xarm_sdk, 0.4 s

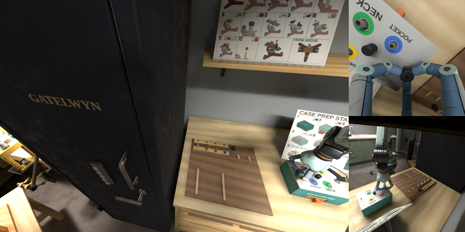R 464 -300 952, 0 0 -100, -8 100 0, 21, tips 0 -18 131, 16 9 131, -16 9 132. Base. Camera 53 227 1567, 74 15 -65, 20 -98 0
arm.set_servo_cartesian([464.1, -300.3, 951.8, -179.8, 0.1, -175.2])
arm.set_gripper_position(123)
arm.move_thumb(0.0, -18.5, 131.1)
arm.move_index(16.0, 8.7, 131.3)
arm.move_middle(-15.9, 9.0, 131.9)
base.move(0.0, 0.0, 0.0)

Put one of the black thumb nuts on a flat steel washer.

arm.set_servo_cartesian([463.9, -300.4, 950.7, -179.8, 0.2, -226.7])
arm.set_gripper_position(36)
arm.move_thumb(0.0, -13.7, 129.5)
arm.move_index(8.0, 6.7, 127.4)
arm.move_middle(-7.7, 4.8, 127.6)
base.move(0.1, 0.0, 0.0)
